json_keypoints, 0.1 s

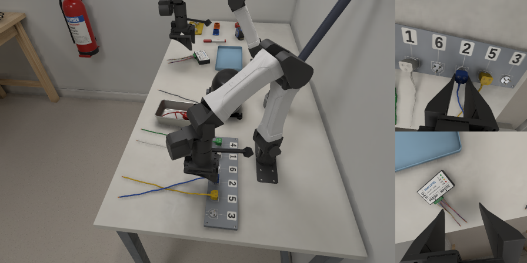R 401 -293 119, -6 3 -100, 6 100 2, 75. L 232 423 41, 0 -1 -100, 1 100 -1, 24. Camera 230 866 700, 9 -69 -72, -99 -12 -1
{"right": {"points": [407.5, -295.9, 238.8, 398.0, -340.0, 117.8, 403.5, -245.2, 120.1]}, "left": {"points": [231.6, 423.7, 161.3, 231.9, 444.7, 41.1, 231.7, 400.6, 41.5]}}

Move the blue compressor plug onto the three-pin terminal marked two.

{"right": {"points": [407.5, -295.8, 238.8, 398.0, -339.9, 117.9, 403.6, -245.0, 120.2]}, "left": {"points": [231.4, 423.5, 158.9, 231.8, 439.7, 38.7, 231.6, 405.5, 39.0]}}
